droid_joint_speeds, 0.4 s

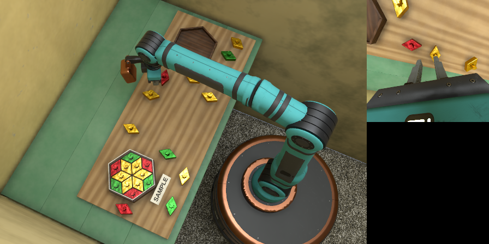R joints 3 1 98 0 81 -34, 669 -37 125, 0 -1 -100, -51 86 0, 29. Camera 300 489 1403, 14 -31 -94, -89 -46 2

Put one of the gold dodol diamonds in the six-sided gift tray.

[-0.07, 0.02, -0.02, 0.00, 0.00, 0.07, 0.73]
